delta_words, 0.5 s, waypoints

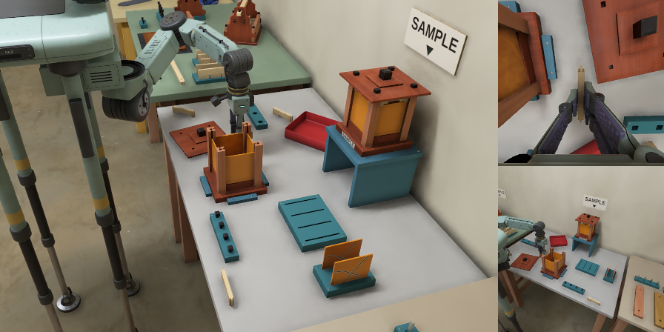R -21 784 1248, 1 100 0, -26 1 96, 9. Base. Camera 859, 1 59 81, 100 -2 0

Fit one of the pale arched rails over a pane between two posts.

R right 2 up 118 near 50 ccw 1 tipleft 1 close 9 B500500500
